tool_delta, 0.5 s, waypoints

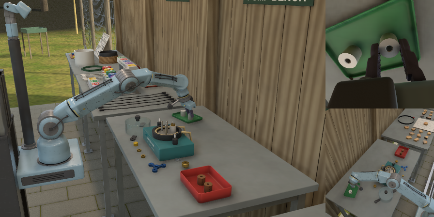R 139 637 1786, 28 95 13, 44 0 -90, 28. Base. Camera 671, 0 32 95, 100 1 0

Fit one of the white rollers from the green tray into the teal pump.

R490524454500500500490 B500500500
